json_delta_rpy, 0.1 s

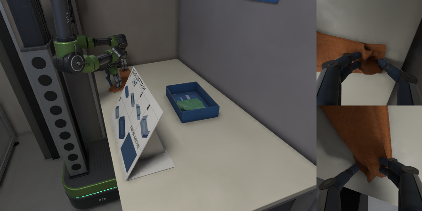R 230 34 24, -1 0 -100, 57 -82 -1, 42, tips 0 -30 145, 12 29 147, -12 29 146. L 339 310 24, 0 -2 -100, -5 100 -2, 36, tips 0 27 146, 12 -26 147, -12 -26 147. Base. Camera 156 -1223 625, 24 81 -53, 95 -30 -4

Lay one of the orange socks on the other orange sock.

{"right": {"position": {"x": 0.3, "y": -0.4, "z": -0.2}, "grip": 0.34}, "left": {"position": {"x": 0.0, "y": 0.9, "z": -0.3}}}
